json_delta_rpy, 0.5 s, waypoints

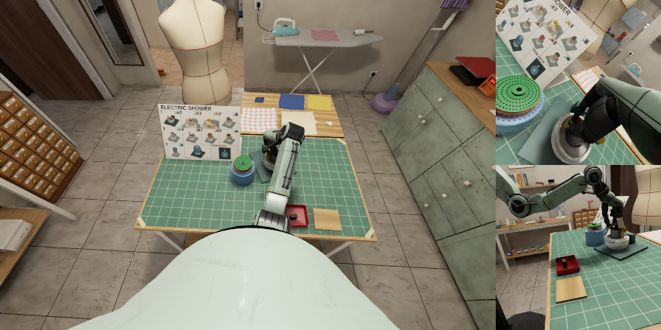R 720 -72 1009, -1 0 -100, 93 36 0, 9, tips 19 36 148, 21 74 150, 8 54 76, -13 51 68. Camera 103 4 1750, 58 3 -81, 5 -100 0

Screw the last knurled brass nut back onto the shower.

{"arm": {"position": {"x": -2.0, "y": -5.8, "z": 4.9}, "grip": 0.13, "thumb": {"thumb_x": -0.3, "thumb_y": -6.6, "thumb_z": 0.0}, "index": {"index_x": -1.1, "index_y": 7.6, "index_z": 0.1}, "middle": {"middle_x": 0.0, "middle_y": -0.8, "middle_z": 2.1}, "ring": {"ring_x": 0.0, "ring_y": -0.5, "ring_z": 2.0}}}
